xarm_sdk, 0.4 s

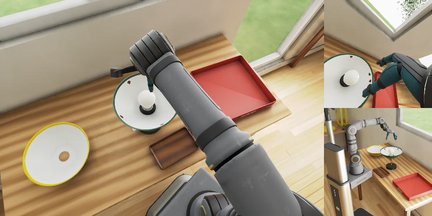R 436 -124 343, -2 2 -100, 67 -74 -2, 78, tips 13 -7 104, 19 82 106, 5 85 105. Base. Camera 180 107 797, 32 -34 -88, -71 -70 1
arm.set_servo_cartesian([436.3, -124.0, 343.5, -178.6, 0.1, 42.4])
arm.set_gripper_position(821)
arm.move_thumb(12.6, -6.7, 104.4)
arm.move_index(19.5, 82.2, 106.4)
arm.move_middle(5.3, 85.1, 105.3)
base.move(0.0, 0.0, 0.0)

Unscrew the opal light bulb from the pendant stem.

arm.set_servo_cartesian([464.1, -116.2, 277.0, -180.1, 0.0, 0.1])
arm.set_gripper_position(823)
arm.move_thumb(12.7, -7.3, 104.5)
arm.move_index(19.7, 85.7, 105.0)
arm.move_middle(5.3, 85.3, 105.3)
